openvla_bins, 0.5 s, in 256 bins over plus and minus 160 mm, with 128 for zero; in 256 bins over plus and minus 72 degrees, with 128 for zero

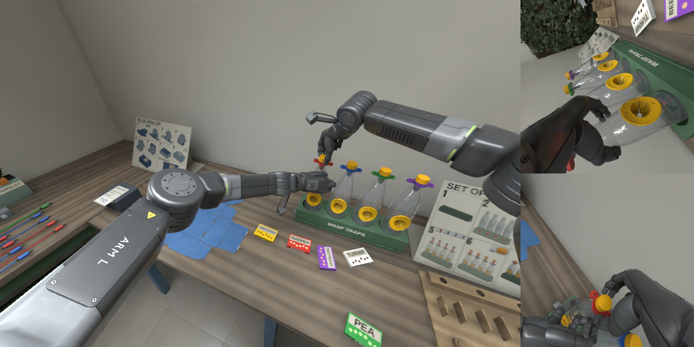R 227 -57 646, 0 81 58, 6 -58 81, 38, tips 15 20 124, 24 73 125, 6 73 125, -10 40 62, -21 39 57. L 223 29 705, 37 -20 91, -92 -23 32, 52, tips 15 -13 125, 23 -81 125, 6 -79 125, -10 -43 56, -22 -41 51. Base. Head 0 36. Camera 647, 0 -80 -59

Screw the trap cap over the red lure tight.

128 128 128 128 70 85 26 128 135 128 128 122 128 128 122 128 128 128 130 128 128 129 128 128 128 128 128 128 100 128 128 128 128 128 128 128 128 128 128 128 128 128 128 128 128 128 128 128 128
